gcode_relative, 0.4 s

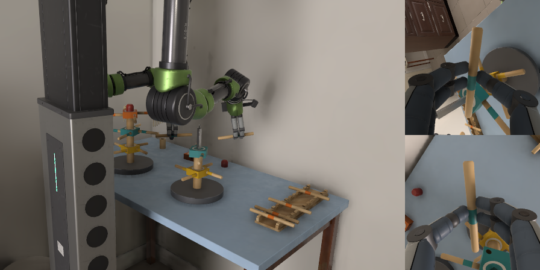R 471 -64 224, 26 4 -97, -53 -83 -17, 7, tips 0 -13 145, 12 12 146, -12 11 145. L 276 82 218, -34 -65 -67, 33 59 -74, 7, tips 0 12 144, 12 -12 146, -12 -12 145. Base. Camera -514 -1011 582, 63 73 -26, 76 -64 4

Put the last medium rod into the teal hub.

T1 G91 G1 X-32.5 Y-11.2 Z-24.7 A4.7 B6.2 C-8.6 S0.0
T1 M100 (middle) 0.0 0.8 0.9
T2 G91 G1 X-24.5 Y-8.1 Z-21.0 A-1.3 B1.5 C-13.4 S0.0
